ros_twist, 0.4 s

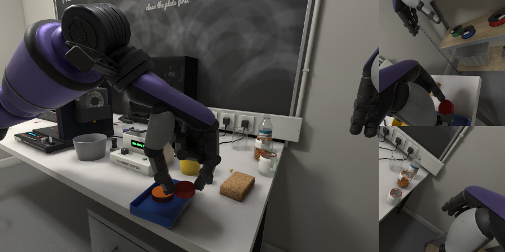R 806 -434 943, 0 0 -100, 100 0 0, 168, tips 26 -18 216, 37 182 218, 7 183 219, -22 184 213, -49 181 180. L 594 -95 825, 2 0 -100, -71 71 -2, 20, tips 27 -50 217, 26 -117 219, 12 -76 114, -17 -72 102, -38 -72 92. Camera 270 -289 1045, 84 48 -24, 51 -86 4

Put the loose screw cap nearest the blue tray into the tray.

right_twist: {linear: {x: 0.000, y: 0.000, z: 0.000}, angular: {x: 0.00, y: 0.00, z: 0.00}}
right_gripper: {position: 0.168}
right_thumb: {thumb_x: 0.000, thumb_y: 0.000, thumb_z: 0.000}
right_index: {index_x: 0.000, index_y: 0.000, index_z: 0.000}
right_middle: {middle_x: 0.000, middle_y: 0.000, middle_z: 0.000}
right_ring: {ring_x: 0.000, ring_y: 0.000, ring_z: 0.000}
right_little: {little_x: 0.000, little_y: 0.000, little_z: 0.000}
left_twist: {linear: {x: -0.051, y: 0.116, z: -0.052}, angular: {x: 0.00, y: -0.01, z: -0.46}}
left_gripper: {position: 0.006}
left_thumb: {thumb_x: 0.000, thumb_y: 0.000, thumb_z: 0.000}
left_index: {index_x: 0.000, index_y: 0.000, index_z: 0.000}
left_middle: {middle_x: 0.000, middle_y: -0.008, middle_z: -0.007}
left_ring: {ring_x: -0.001, ring_y: -0.008, ring_z: -0.004}
left_little: {little_x: -0.003, little_y: -0.004, little_z: -0.005}
